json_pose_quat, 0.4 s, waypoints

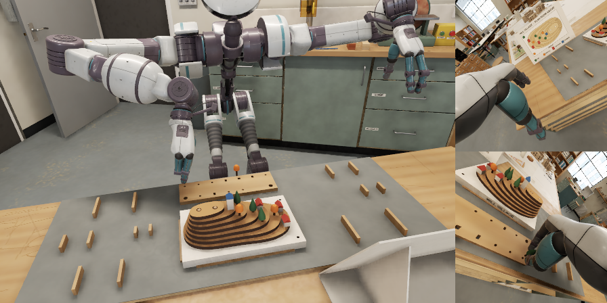R 700 -258 849, -2 -17 -98, 99 -12 0, 3, tips 21 40 153, 24 74 155, 9 54 80. L 604 474 1041, 0 0 -100, -100 0 0, 119, tips 21 14 152, 30 -130 154, 6 -130 154. Base. Camera 1501 -213 1393, -85 10 -51, 15 99 -6
{"right": {"position": [0.700, -0.258, 0.849], "rotation": [0.058, 0.744, 0.662, -0.065], "gripper": 0.003, "thumb": [0.021, 0.040, 0.153], "index": [0.024, 0.074, 0.155], "middle": [0.009, 0.054, 0.080]}, "left": {"position": [0.604, 0.474, 1.041], "rotation": [0.002, -0.707, 0.708, 0.001], "gripper": 0.119, "thumb": [0.021, 0.014, 0.152], "index": [0.030, -0.130, 0.154], "middle": [0.006, -0.130, 0.154]}, "base": [0.000, 0.000, 0.000]}

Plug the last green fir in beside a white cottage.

{"right": {"position": [0.757, -0.202, 0.898], "rotation": [0.059, 0.744, 0.663, -0.066], "gripper": 0.001, "thumb": [0.022, 0.043, 0.152], "index": [0.024, 0.070, 0.154], "middle": [0.009, 0.055, 0.083]}, "left": {"position": [0.605, 0.474, 1.041], "rotation": [0.000, -0.707, 0.707, 0.000]}, "base": [0.001, 0.000, 0.000]}
